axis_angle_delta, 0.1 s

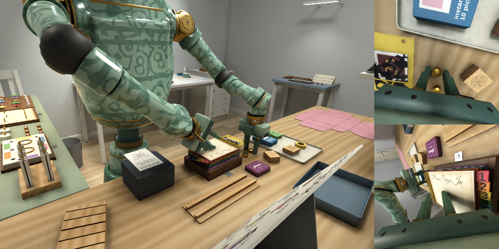R 393 133 896, -1 84 -54, -1 -54 -84, 25. L 415 334 812, -1 1 -100, 100 -1 -1, 32. Base. Camera 834 -365 1212, -71 60 -36, 64 77 3

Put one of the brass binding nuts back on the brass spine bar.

right position: 0.0 0.0 -0.2; rotation: -0.90 0.28 -0.34 0.2; gripper: 2.6
left position: 0.0 0.0 0.0; rotation: -0.36 0.92 -0.18 0.1; gripper: 0.0
base: 0.0 0.0 0.0
